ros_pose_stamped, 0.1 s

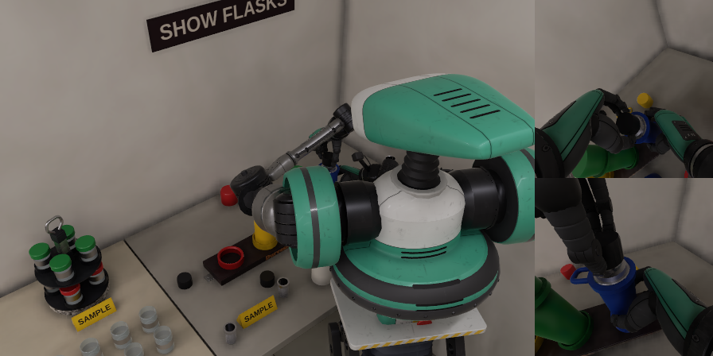R 545 34 94, 0 72 -69, 100 0 0, 52, tips 15 13 125, 24 79 126, 7 81 125, -10 42 56, -22 41 51. L 546 37 217, 0 0 -100, -93 -36 0, 39, tips 15 -16 124, 24 -70 125, 6 -69 125, -10 -41 66, -22 -39 59. Base. Camera -723 358 1116, 80 -8 -60, -13 -99 -3
right_pose: {position: {x: 0.5447, y: 0.0343, z: 0.0941}, orientation: {x: -0.652, y: -0.650, z: -0.277, w: 0.278}}
right_gripper: {position: 0.0517}
right_thumb: {thumb_x: 0.0153, thumb_y: 0.0134, thumb_z: 0.1245}
right_index: {index_x: 0.0244, index_y: 0.0791, index_z: 0.1255}
right_middle: {middle_x: 0.0067, middle_y: 0.0809, middle_z: 0.1251}
right_ring: {ring_x: -0.0099, ring_y: 0.0422, ring_z: 0.0561}
right_little: {little_x: -0.0220, little_y: 0.0415, little_z: 0.0509}
left_pose: {position: {x: 0.5463, y: 0.0372, z: 0.2175}, orientation: {x: 0.824, y: -0.566, z: 0.000, w: 0.001}}
left_gripper: {position: 0.0387}
left_thumb: {thumb_x: 0.0150, thumb_y: -0.0161, thumb_z: 0.1243}
left_index: {index_x: 0.0240, index_y: -0.0701, index_z: 0.1252}
left_middle: {middle_x: 0.0059, middle_y: -0.0694, middle_z: 0.1247}
left_ring: {ring_x: -0.0101, ring_y: -0.0406, ring_z: 0.0661}
left_little: {little_x: -0.0217, little_y: -0.0393, little_z: 0.0593}
base: {forward: 0.0000, left: 0.0000, turn_left: 0.000}

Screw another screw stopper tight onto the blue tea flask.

right_pose: {position: {x: 0.5449, y: 0.0346, z: 0.0937}, orientation: {x: -0.652, y: -0.650, z: -0.277, w: 0.277}}
right_gripper: {position: 0.0372}
right_thumb: {thumb_x: 0.0180, thumb_y: 0.0483, thumb_z: 0.1154}
right_index: {index_x: 0.0224, index_y: 0.0604, index_z: 0.1223}
right_middle: {middle_x: 0.0061, middle_y: 0.0623, middle_z: 0.1203}
right_ring: {ring_x: -0.0104, ring_y: 0.0417, ring_z: 0.0568}
right_little: {little_x: -0.0214, little_y: 0.0416, little_z: 0.0515}
left_pose: {position: {x: 0.5463, y: 0.0372, z: 0.2169}, orientation: {x: 0.676, y: -0.737, z: -0.001, w: 0.001}}
left_gripper: {position: 0.0382}
left_thumb: {thumb_x: 0.0150, thumb_y: -0.0164, thumb_z: 0.1243}
left_index: {index_x: 0.0240, index_y: -0.0719, index_z: 0.1251}
left_middle: {middle_x: 0.0059, middle_y: -0.0654, middle_z: 0.1252}
left_ring: {ring_x: -0.0101, ring_y: -0.0406, ring_z: 0.0663}
left_little: {little_x: -0.0214, little_y: -0.0390, little_z: 0.0594}
base: {forward: 0.0001, left: 0.0000, turn_left: -0.001}
